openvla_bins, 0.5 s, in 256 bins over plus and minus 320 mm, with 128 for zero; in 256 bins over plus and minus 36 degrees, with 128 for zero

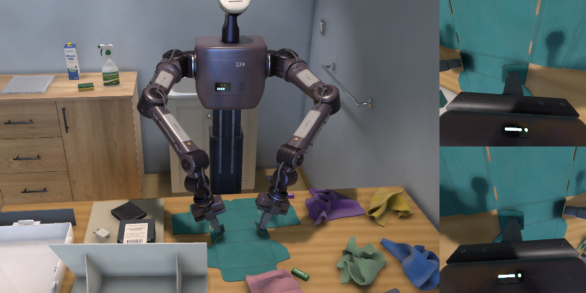R -9 291 1617, 32 81 49, 94 -35 -4, 0. L 154 282 1637, -34 85 41, 93 24 28, 0. Base. Camera 1067, 1 -88 -48

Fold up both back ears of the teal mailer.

127 118 126 129 129 126 1 129 118 126 128 127 131 0 128 128 128
